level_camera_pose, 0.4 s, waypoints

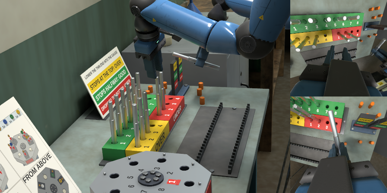R 146 521 1573, -39 92 -7, -5 6 100, 14. L -7 469 1368, 8 95 30, 52 -30 80, 28. Base. Camera 681, -3 37 93, 100 8 0
R536630643461592493495506600014 L498617592508595530552470580028 B500500500

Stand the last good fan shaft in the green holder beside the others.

R532631629443580482474504597000 L506613605534584542547447571028
